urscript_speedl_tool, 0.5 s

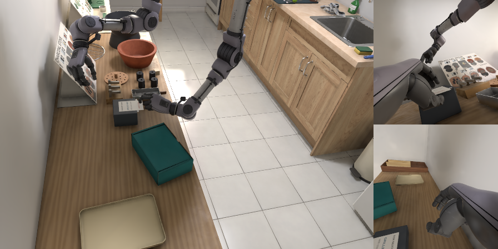R -362 718 1048, 40 89 -21, -36 -6 -93, 41, tips 15 19 124, 23 75 125, 5 75 126, -11 40 66, -27 37 59. L -134 860 1093, -78 53 35, 59 79 13, 28, tips 15 -25 124, 22 -68 125, 5 -68 125, -11 -40 67, -27 -38 60. Base. Camera 1748, 5 67 74, 100 -8 0

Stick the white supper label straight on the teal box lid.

speedl(in_tool([0.000, 0.000, 0.000, 0.00, 0.00, 0.00]), a=5) # right
rq_move(148) # right
set_thumb([0.000, 0.000, 0.000]) # right
set_index([0.000, 0.000, 0.000]) # right
set_middle([0.000, 0.000, 0.000]) # right
set_ring([0.000, 0.000, 0.000]) # right
set_little([0.000, 0.000, 0.000]) # right
speedl(in_tool([-0.012, -0.013, 0.022, 0.00, 0.00, 0.00]), a=5) # left
rq_move(180) # left
set_thumb([0.000, 0.000, 0.000]) # left
set_index([0.000, 0.000, 0.000]) # left
set_middle([0.000, 0.000, 0.000]) # left
set_ring([0.000, 0.000, 0.000]) # left
set_little([0.000, 0.000, 0.000]) # left
set_base([0.000, 0.000, 0.000])
